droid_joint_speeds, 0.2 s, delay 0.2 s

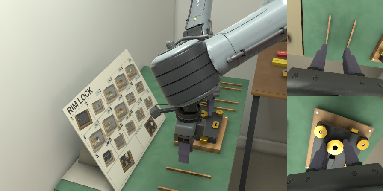R joints 71 17 -117 108 -64 -27 61, 291 -65 64, 0 0 -100, -88 -47 0, 39. L joints 76 57 -112 129 -67 -27 -22, 283 250 130, 0 0 -100, 0 -100 0, 40. Torso joints 594. Base. Camera 124 1078 826, 27 -81 -52, -95 -31 -2

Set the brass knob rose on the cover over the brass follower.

[-0.02, 0.00, -0.01, -0.03, 0.02, -0.01, -0.02, 1.00, 0.00, 0.00, 0.00, 0.00, 0.00, 0.00, 0.00, 0.58, 0.000, 0.000, 0.000, 0.00]
